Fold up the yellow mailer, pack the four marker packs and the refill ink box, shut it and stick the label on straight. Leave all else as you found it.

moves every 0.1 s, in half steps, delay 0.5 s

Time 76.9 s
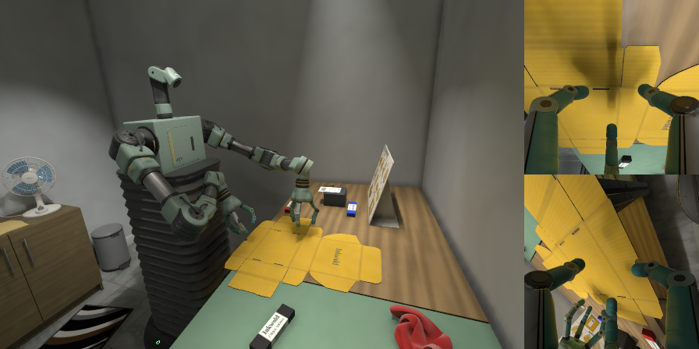C516 R474621476549584477498528596065t500451647i531518638m469518638e437581421 L533624486491598480599511508075t500548647i538478646m461478646e503569558

R501506514t500500499 L489506484
R501504514t500502498i498499499m501499499 L488506482i501500500
R501504516t500504499i494497497m505497497 L488506482
R501504514t500500499i501500500m499500500 L486506482
R501504514t500500498i502501501 L487506484
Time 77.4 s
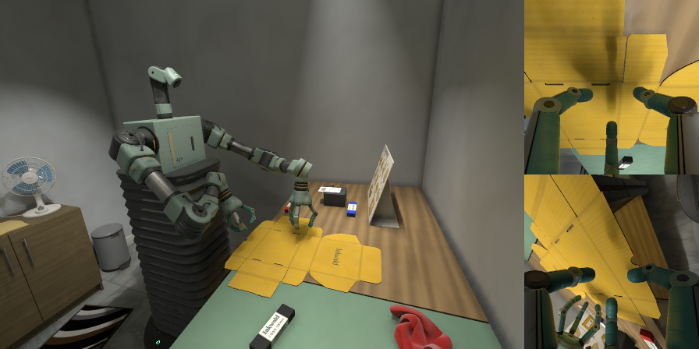C516 R475623478549584477498528596048t500467635i528516633m472516633e438582423 L531625483491598480599511508066t500543645i535479645m465480645e502570556

R501506514 L487506484
R501504516 L487506484
R501506516t500500499 L487508484
R501506514 L488520490
R501506514 L489534496
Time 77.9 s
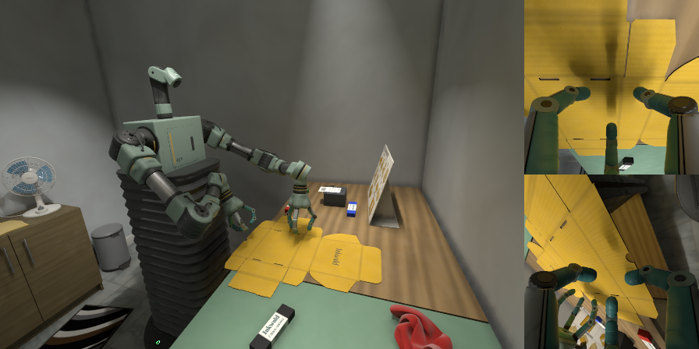C516 R476624481549584477498528596044t500468635i525514631m475515631e439583427 L529627479491598480599511509070t500543645i537479646m463479645e501572553

R501504514 L490546500
R501504514 L490548502
R501504514 L492536502
R503506514 L492532502502502500500t500500501
hold
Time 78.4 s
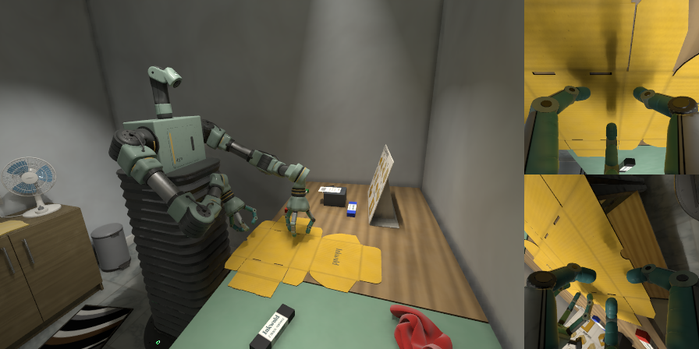C516 R476626484549584477498528596047t500468633i527515633m473516632e439584429 L527629476491598480599511508070t500543645i537479646m463479645e501573551

hold
Li502501503
hold
Lt500502502i503503503
hold
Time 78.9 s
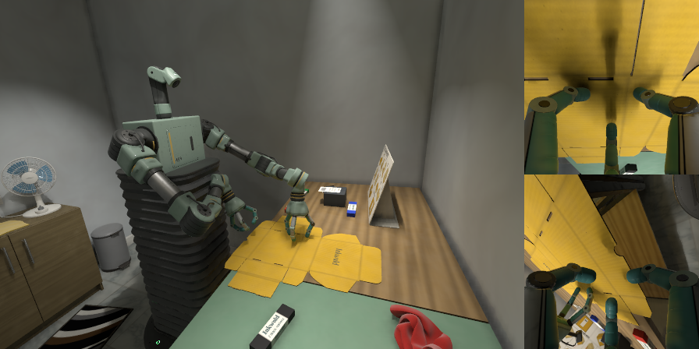C516 R476627487549584477498528596047t500468633i527515633m473516632e440585432 L527633476492598480599509508069t500543645i536478644m463479645e499575550

Li503503504
L490530502497500505500t500503502i503504504
R502500498 Li504504504
R504500497
hold
Li505503503
Lt500503501
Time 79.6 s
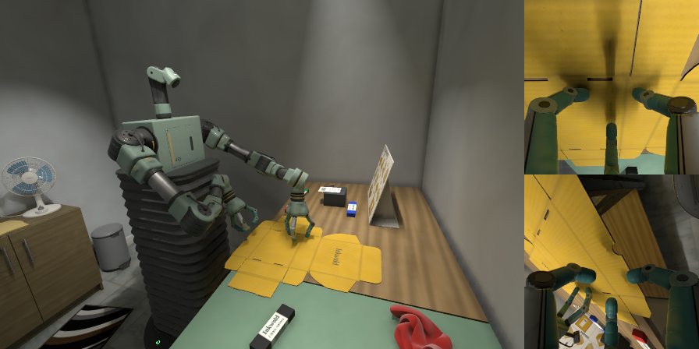C516 R477628488549584477498528596047t500468633i527515633m473516632e440585432 L527633476493598482599509508069t500542645i536477645m463479645e499574549

hold
Li505504503
Li506504503
R500506498 L491532504
R502520498 L489534508
R502536498 L486536511
R502548498
R504550497 Li507502502
R513544493 Lt500501500
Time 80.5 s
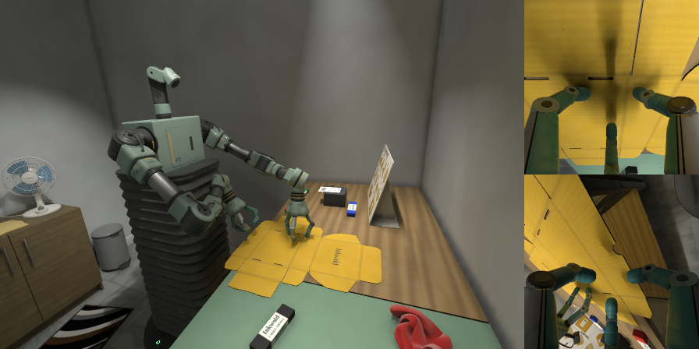C516 R477628487549584477498528596047t500468633i527515633m473516632e440585432 L527633476492598482599509509069t500543646i536478645m463479645e499574549

R524532489 Li508500502
R537516482 Lt500499500
R539500482 Li509499503
R528484488 Lt500498501
R517468494500502498500 Li510499504
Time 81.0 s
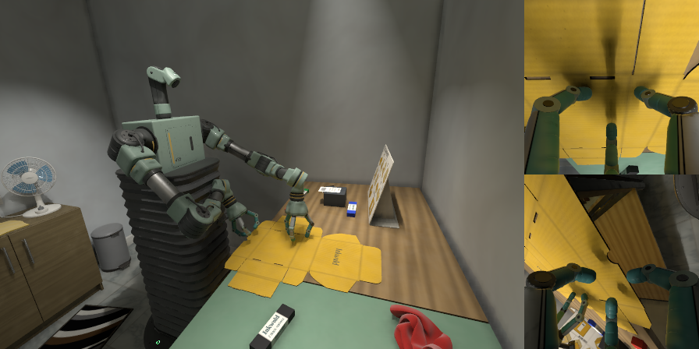C516 R478634487549584477498528596047t500468633i527515633m473516632e438587432 L526633476493598482599509508069t500545646i536480645m463479645e499575550

R507456496499502496500 Lt500498501i510498504
R507448496496500493500t500500501i499499499m501500500 Lt500497501
R509446496496500489500t500503500i494497498m504498499 Li511498504
R515446493494500489500t500505499i489494495m507496497
R518450486496500491500t500508497i485491492m510494495 Lt500497500i512498503
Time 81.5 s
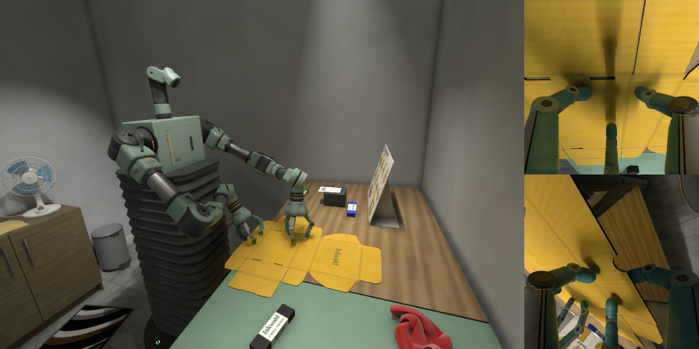C516 R484637484549584477498528596047t500468633i527516633m473516632e439584430 L526633476493598482599509508069t500545645i536480644m463479645e499575550

R521454475496500493500t500504498i488493494m506497497 Li512497503
R523460465497500495500t500503499i489493494m504497498 Lt500496500
R526468458497500495500t500499501i493495496m500500501 Li513497504
R529476451t500501500i492494495m501499500
R529486445i492494495 Li516498503
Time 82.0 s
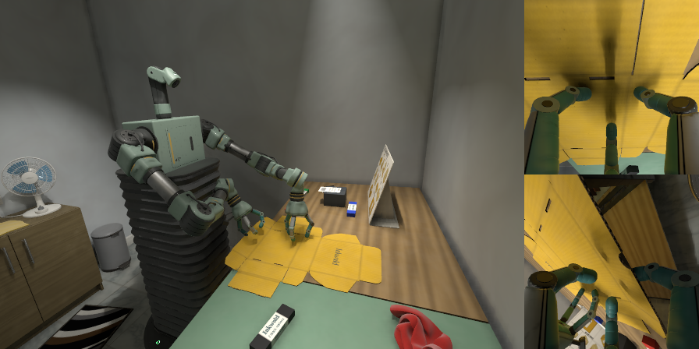C516 R485628483554580475500530595042t500472632i529517634m477513631e441583429 L526633477493598481599509508069t500544646i536480645m463479645e499575550

R532498436500500502500t500507497i488491494m506496498 Lt500496500
R531510432501500506500i489492496m506497498 Lt500495500i518497503
R529518435504500509500t500503499i494495499m503499500 Li519497503
R529522441507500513500t500500502i499498502m499501503 Li520497503
R528524447508500517500t500497504i505501505m494503505
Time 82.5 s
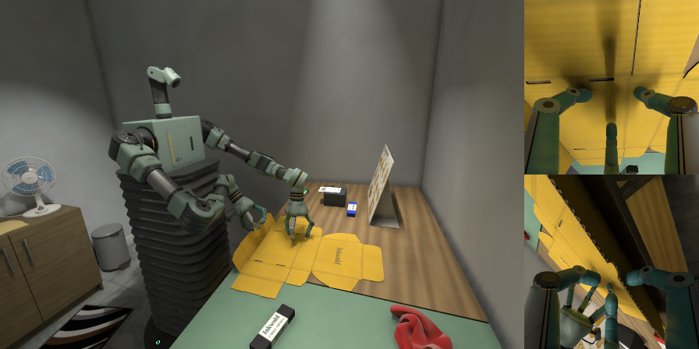C516 R490622477557578473501532595033t500475631i523515632m482510629e442579425 L527633477493598481599509508068t500544646i533479645m463479645e499575550

R528526457508500519500i507501505 Lt500494499i521497502
R526530470508500519500i508501506 Li522497502
R524530479508500517500i507500505m498501501 Li523497502
R516524487i506500504 Lt500495500
Ri507500505 Li524496502
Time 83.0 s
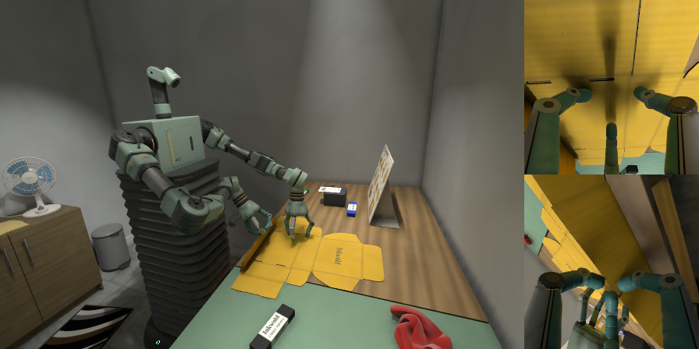C516 R495624466554580475500530595018t500481629i514510628m486508628e440573415 L527633477493598481599509508068t500544646i533479645m463479645e499575550

R506514491500502502500i507500506 Li525495502
R506514491i507500508 Lt500496500i526495502
Ri507500508
Ri508500509 Li527494502
Li528494502
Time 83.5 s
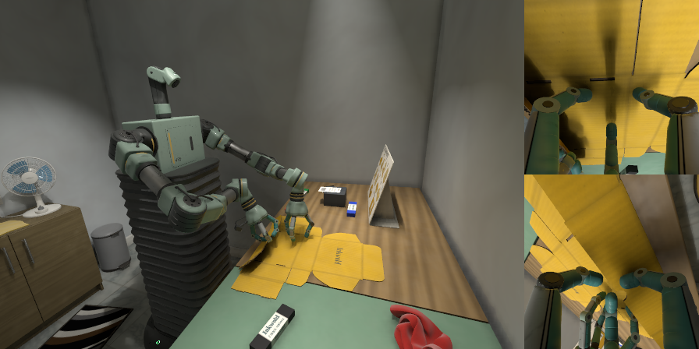C516 R499628461544587480496525597027t500478633i517511629m481511632e440570412 L526633476493598481599509508067t500542645i534480645m463479645e499575550

R502504491502504500500t500495500i514503509m496503500e499496494 L492534510t500497501i529493502
R498482492513512495500i515504509 L495532507
R487460495525522491500i516504509 L497530507i530493502
R471448498534528489500i515504508
R454444503538530488500 Lt500500501i530494501
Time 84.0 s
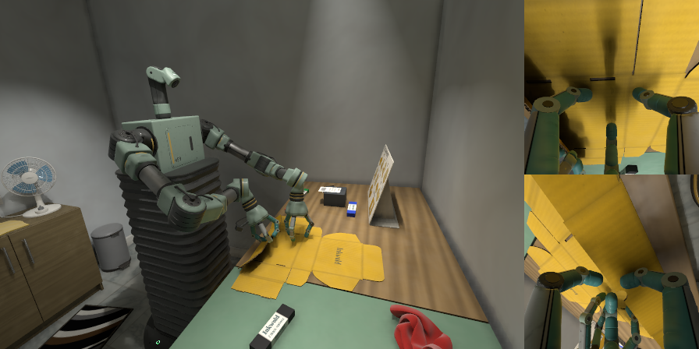C516 R499628461544588480496524597027t500478633i518511629m481511632e440570412 L526633476493598481599509509067t500542645i534480645m463479645e499575550

R440448506539530490500i504501501 Lt500502501i529495501
R430452508541530490500i498499498 Lt500503501
R426456509541528492500i495498497 Lt500504500
R426458507542528493500i493498496 Lt500504500
R427460503542528495500i492498496 Lt500505500
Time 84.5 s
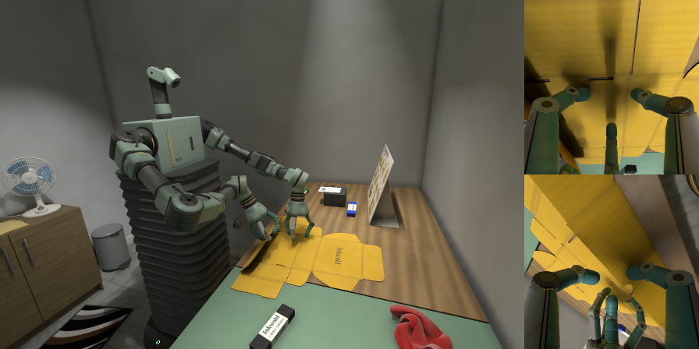C516 R498622461546588487508511599043t500473633i532515638m477513632e436568406 L527633476492598481599510509066t500539645i536478645m463479645e499574549

R427462493542528495500i493499496 Lt500505501i528494501
R430468480542528497500
R435474464542528497500i497500499 Lt500505501
R443482451543528499500
R451492441543528501500 L495532513t500505501
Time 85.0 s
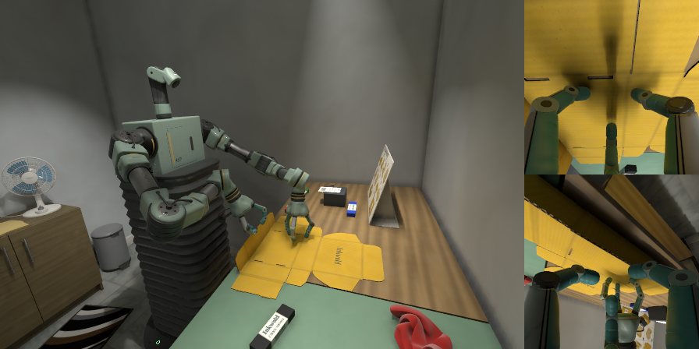C516 R484613462551586501527483595042t500473633i530515636m477514632e425569397 L527633476491598481599511509068t500540645i537479645m463479645e499574549

R456508438542526504500 Lt500506501
R466526442542526504500 Li528492500
R475548456542526504500
R486564472544526505500
R493576487544524505500 Lt500506501
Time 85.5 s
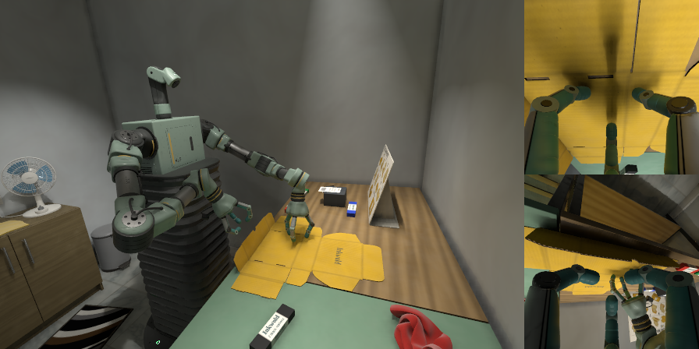C516 R472608458553583514542459581038t500473633i524514633m477514632e409569388 L527633475491598481599511508068t500541645i537480645m463479645e499574549

R499570494540520506500 Li527491501
R500548498
R500524500513508501500 Li526491501
R500508502504504501500
hold
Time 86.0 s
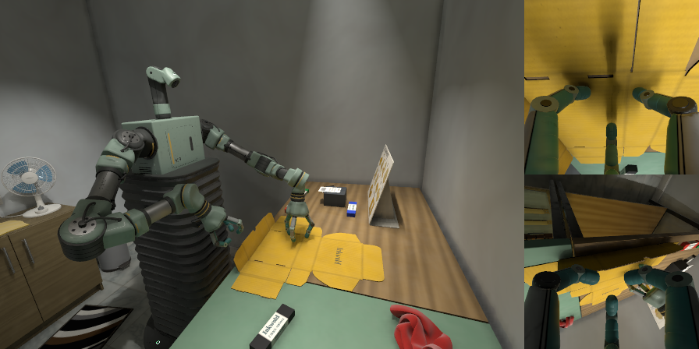C516 R466613448555579528556440558038t500473633i523514633m477514632e385567381 L526633475491598481599510508069t500542645i538480645m463479645e499574549

Lt500507501i526490501
hold
Lt500507502i525490501
hold
R501500506 Lt500507502
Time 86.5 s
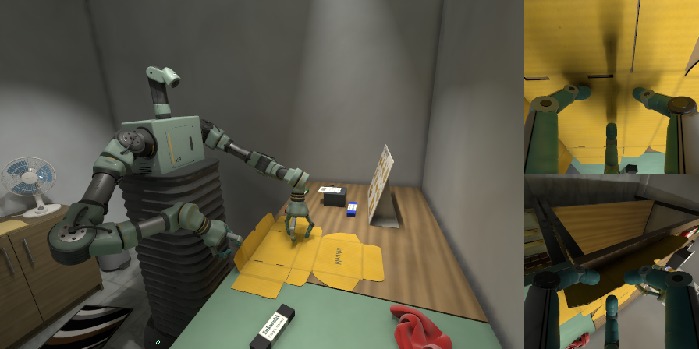C516 R465622447556574536562433541038t500473633i523514633m477514632e378570383 L526633475491598481599510508069t500542645i538480645m463479645e499574549

Li525490501
Lt500508501
hold
R501498504 Li524489501
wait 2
R512510481500494500500
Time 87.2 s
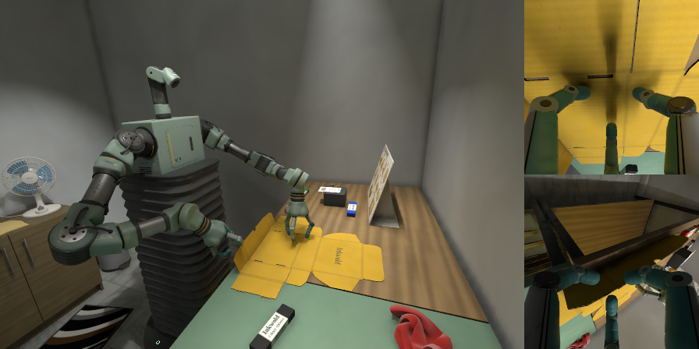C516 R465623447556574537562433541038t500473633i523514633m477514632e378570383 L527633475492598481599510508069t500542646i538479645m463479645e499574549

R523520461500488500500
R538514445500486500500
R546500446500486500500 Li523489502
R548492457498484502500m495498503
R548484476500480500500m497498502
R541482490500476500500m499499501 Li523488502
R538482494500474500500 Lt500508501
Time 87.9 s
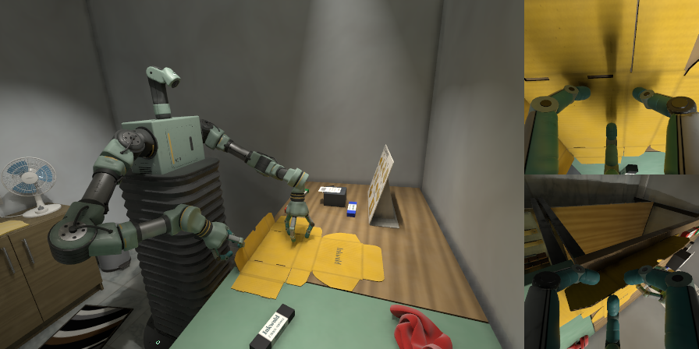C516 R468624443554574539560433544037t500473633i523514633m482517630e379568381 L527633475492598481599510508069t500542645i538479645m463479645e499574549

R537482503500472500500
R538484508500472500500
R540484514500472500500
R538486517500472500500
R535488523500470500500 Li522488502
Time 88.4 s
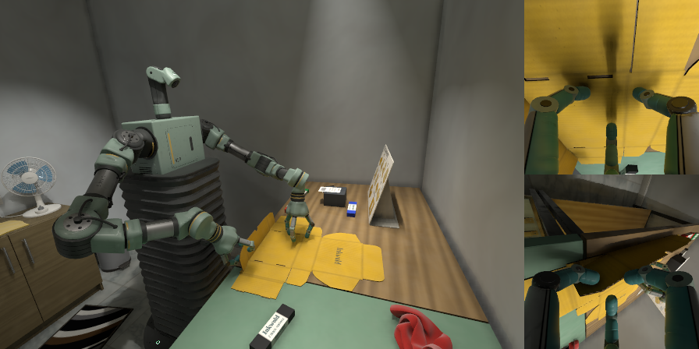C516 R475623438549575545555433550038t500473633i524514633m476513633e385564380 L527633475492598481599510508069t500542645i538479645m463479645e499574549

R532490528500470500500t500501499 Lt500507501
R531490532500470500500
R528492535500470500500
R524494538500470500500
R519496541498468498500t500501500
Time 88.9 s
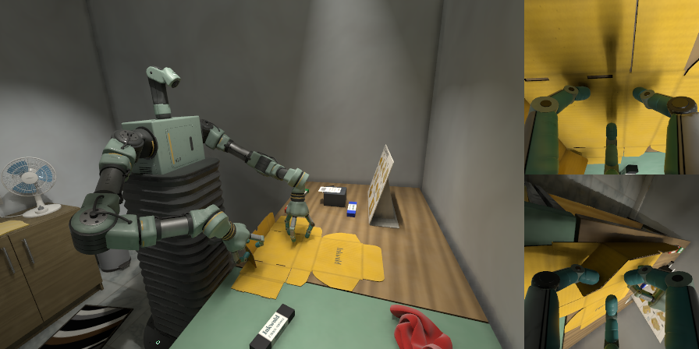C516 R483620440538574555543433561038t500472633i523514633m477513633e397562381 L527633475492598482599510508069t500543645i537479645m463479645e499574549

R513498542500468500500
R511498545500468500500
R507500543500468500500t500501500
R501502545500470500500 Li522489502
R495504544500470500500
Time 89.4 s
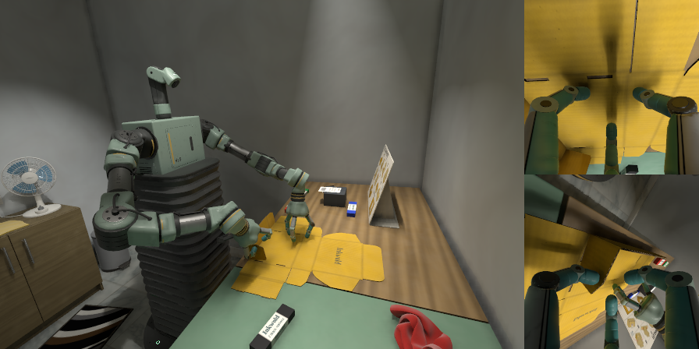C516 R487619445528574561531433567038t500473632i523514633m477513633e406563384 L527633475492598482599510508069t500542645i537478645m463479645e499574549

R491506545500470500500
R483508546500468500500
R476512550500466500500
R473512546500472500500
R473512538
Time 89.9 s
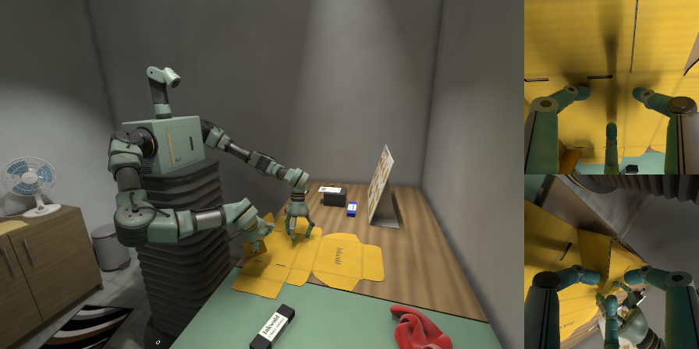C516 R488619454513574566515433573038t500474632i523514633m477513633e416564389 L527633475491598482599510508069t500542645i537478645m463479645e499574549

R481508524
Rt500499501
hold
Li521489502
Lt500506500
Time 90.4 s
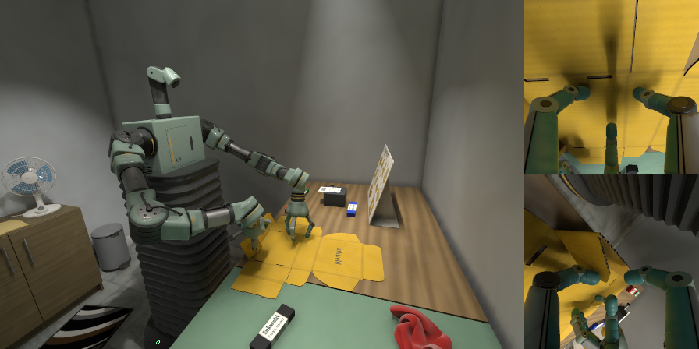C516 R483621463500574567500433574037t500474632i523514633m477513633e421567393 L527633475491598481599510508069t500542645i537478645m463479645e499574549

hold
R502494500498502500500
R510466482490506500500 Lt500505501
R522436459480512500500
R538420429473516499500 Lt500504501
R554428407469520500500 Li522490502
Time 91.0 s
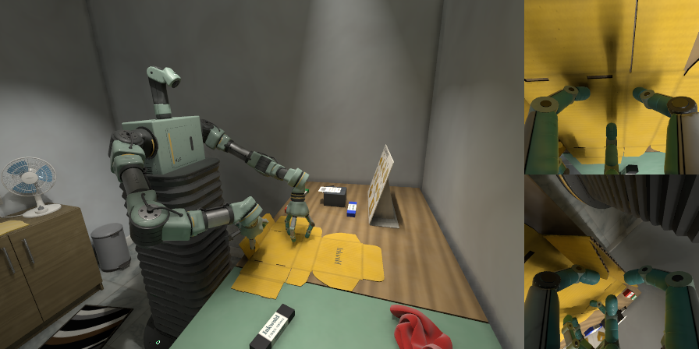C516 R482622464499574567499433574038t500473633i523514633m477513633e421567393 L527633475491598482599510508069t500543645i537478645m463479645e499574549

R567446390469520500500
R576464384469522500500 Lt500503501
R582484381469522498500
R584500385469522498500 Li522491502
R585518387469522498500e544476524 Lt500503502
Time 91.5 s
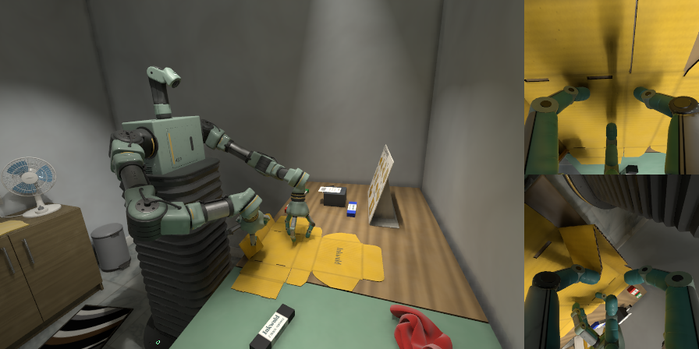C516 R485615459503579561503439579038t500473633i523514633m477513633e422560390 L527633476491598482599510508070t500544645i537478645m463479645e499574549

R584532391469522496500 Lt500502502
R578558402469522496500
R572580416468522494500
R565604431470524494500 Li522492502
R558612445470522494500
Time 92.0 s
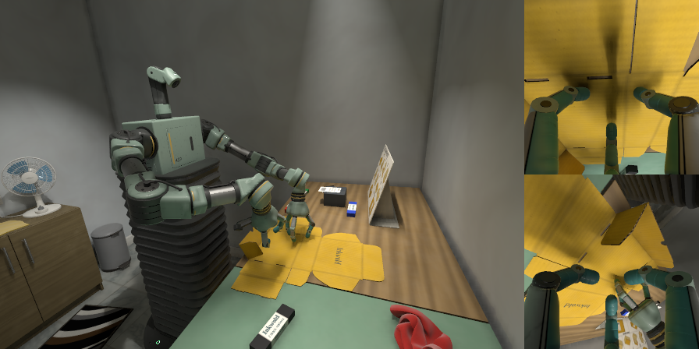C516 R499609436511590543515456589038t500473633i523514633m477513633e426550389 L527633476491598482599510508070t500544645i537478645m463479645e499574549

R540588465478516494500
hold
R507520494493504497500 Li522493502
Lt500502500
hold
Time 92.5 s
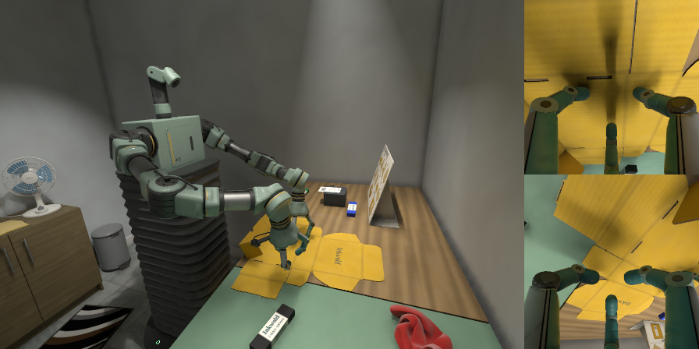C516 R515621416518596522527474592038t500473633i523514633m477513633e436551397 L527633476492598481599509508070t500543646i537477645m463479645e499574549

Lt500502500
R500502502
R498512502 L494534509
R496522501500502500500 L496536509i523493502
R494532501
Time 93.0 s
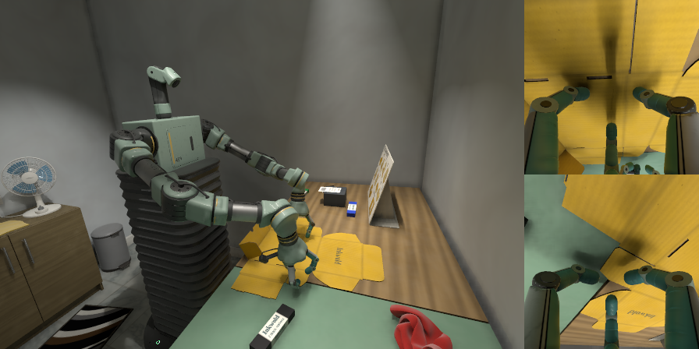C516 R520632411521597512533481592038t500473633i523514633m477513633e439556403 L527633476492598481599510508070t500543646i537478645m463479645e499574549

R494534499500504500500 Li523494502
R498526500 Lt500502501
Li522495502
R502508510
R506506519 Li522496502
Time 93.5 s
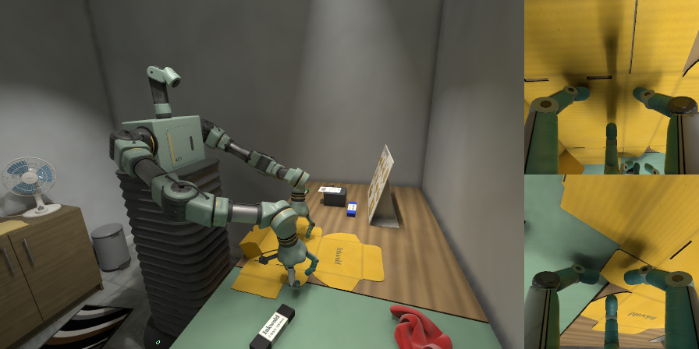C516 R519634411521597512534482592038t500473633i523514633m477513633e439558403 L527633476491598482599510508070t500543645i537477645m463479645e499574548

R510506527
R510506531i501500500
R509506525t500499501 Li522497502
hold
R505498515
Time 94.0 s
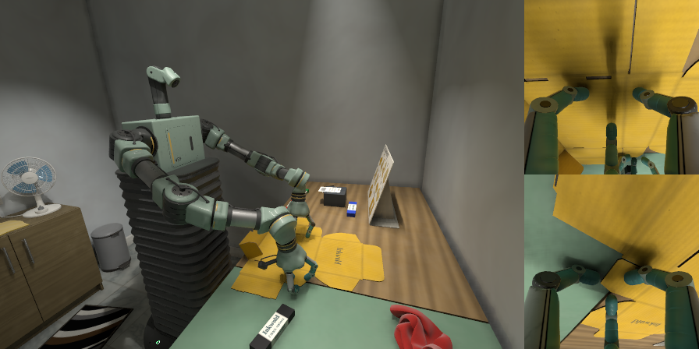C516 R519637411521597511535482592037t500474632i523514633m477513633e439559404 L527633476492598482599510509070t500542645i537477645m463479645e499574548

R503492514t500502501 Lt500503501i522498502
R503482514t500503501
R503474514t500505500
R505464515
R508456519t500508497 Li522499502
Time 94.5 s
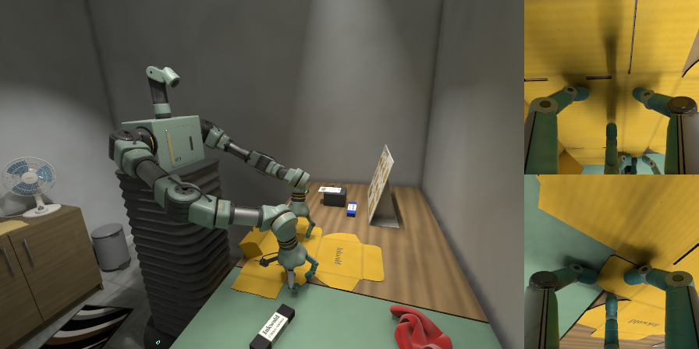C516 R520637413521597510536483592039t500471632i524513632m477513633e441559406 L527633475492598482599510509070t500542645i538477645m463479645e499574548

R512452526 Li522499503
R516448536t500510496e514468499 Lt500503502i521500503
R518450545
R522452557502498500500t500511495 L494536509
R526460566 Lt500503501
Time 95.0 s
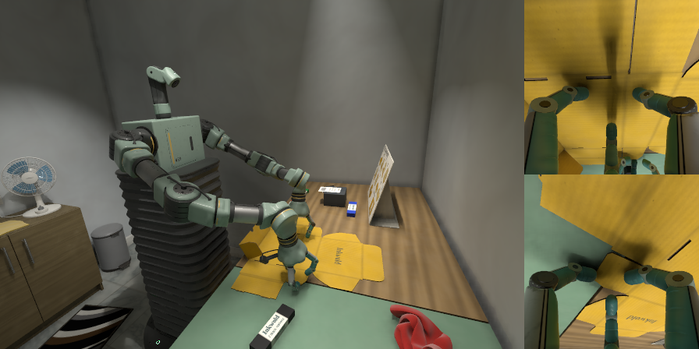C516 R520634414521597511536482592041t500468635i524513632m477513633e440558404 L527633475492598482599510509070t500542645i538477645m463479645e499574548

R529472572t500509497
R529494574t500505500
R529514572t500501502 Li520500502
R527526570t500497504 Lt500503500
R526534568t500493507
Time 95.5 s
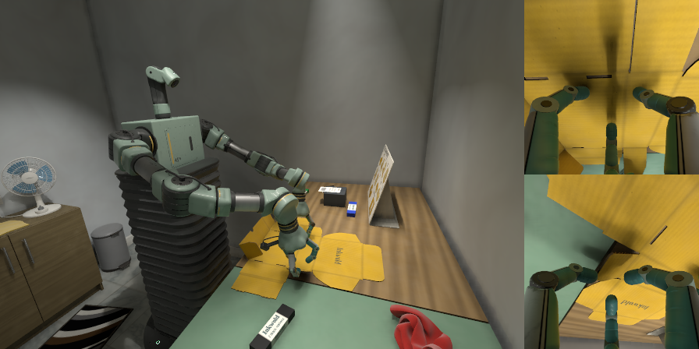C516 R522624418521597510536483592039t500471632i524513632m477513633e442552403 L527633475492598482599510509070t500543646i538478646m463479645e499574548

R528534566t500492506
R527534560t500494504
R522542555t500495503
R518546545 Li519501502
R513548534t500498501 Lt500502501
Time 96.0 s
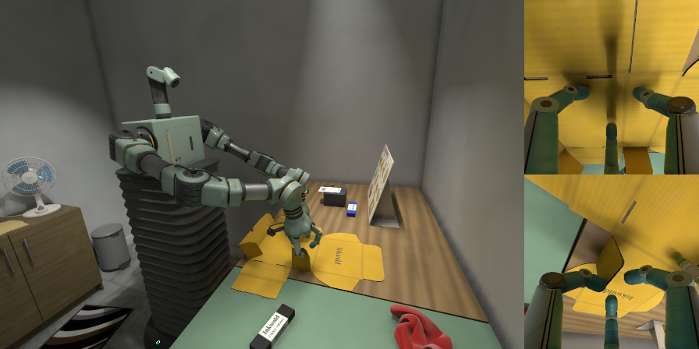C516 R528623432521597511535482592033t500480629i524513632m477513633e449552412 L527633475491598482599510509070t500543646i538478646m463479645e499574548

R511544524t500499500
R507532515t500500499
Li519501501
Li518501501
hold
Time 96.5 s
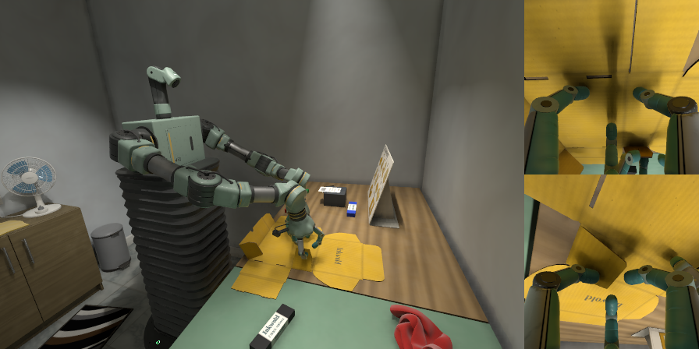C516 R532629442521597511535482592039t500472635i524513632m477513633e453555420 L527633475491598482599511509070t500543645i538478646m463479645e499574548

Rt500500501
Li518502502
R498500502
R492466491502500502500t500501501 Li517502502
R485428475503500504500
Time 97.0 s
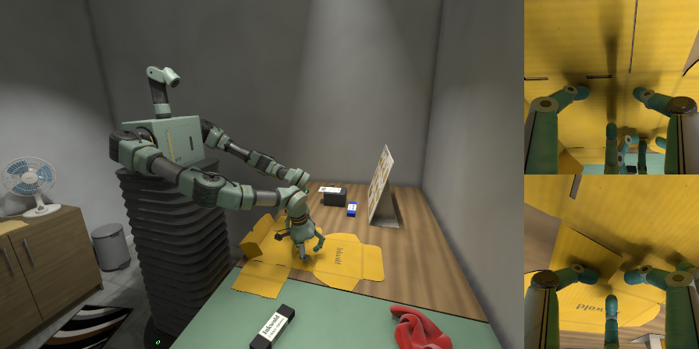C516 R533634444521597511535482592039t500472632i524513632m477513633e455558426 L527633475492598482599510509070t500543645i538478645m463479645e499574548

R470396455503500505500t500501501e480438421
R456384444504500507500 Li517503503
R436396438504500507500t500500499
R423414432502500508500t500500499 Li516503503
R405444428502500508500
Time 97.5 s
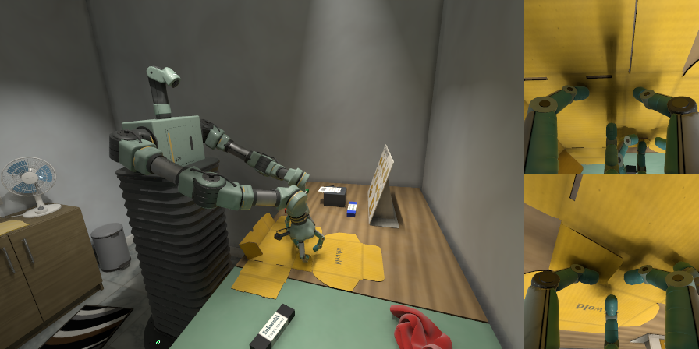C516 R532631444521597511535482592038t500473633i524513632m477513633e454557423 L527633475492598482599510509070t500543645i538477645m463479645e499574548

R394472424502500510500 Li516503503
R386492423504500509500
R384506424504500509500 Li516504503
R383516428504500509500
R386528432502500508500
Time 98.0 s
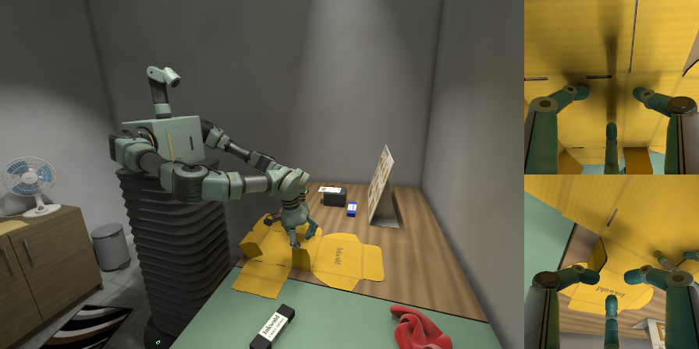C516 R521612431517598512536482592038t500473632i524513632m477513633e444545403 L527633475492598482599510509070t500543645i538478645m463479645e499574548

R393548438502500508500 Lt500501500
R403572446502500508500 Li515504502
R416592458502498510500
R428602468 Li515504503
R453580479501500506500 Lt500500501
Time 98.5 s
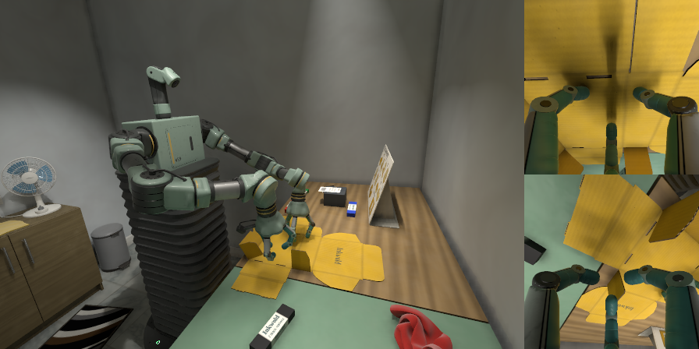C516 R500613418512598514537482591038t500473632i524513632m477513633e429544390 L527633475492598482599510509070t500543645i538478645m463479645e499574548

hold
hold
R498504500 Lt500500501i514504503
hold
hold
